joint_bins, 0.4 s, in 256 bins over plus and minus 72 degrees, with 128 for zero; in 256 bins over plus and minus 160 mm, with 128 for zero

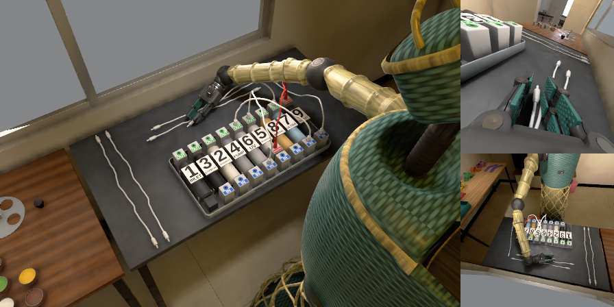R joints 67 21 76 38 -12 -72 63, 891 -65 39, -16 91 -38, 98 18 1, 25. Torso joints 828. Base. Camera -21 521 1295, 43 -38 -82, -64 -77 2

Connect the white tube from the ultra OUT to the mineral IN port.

127 131 130 133 126 131 129 56 128 128 128 128
